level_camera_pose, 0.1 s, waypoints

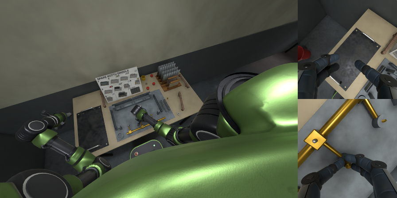R -88 956 288, -27 96 8, -92 -28 29, 6, tips 0 -14 144, 12 4 142, -12 14 146. L -555 647 186, -40 90 18, 53 7 85, 30, tips 0 24 146, 12 -23 147, -12 -23 147. Base. Camera 1003, 0 88 48, 100 0 0
R478739322473596508408472529006t500500500i500500500m500500500 L361662297460590518553507585030t500500500i500500500m500500500 B500500500

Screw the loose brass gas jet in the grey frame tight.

R478739322494600498412493453011t500499501i500508503m500501500 L361662297460590518553506585030i500500499m500500499
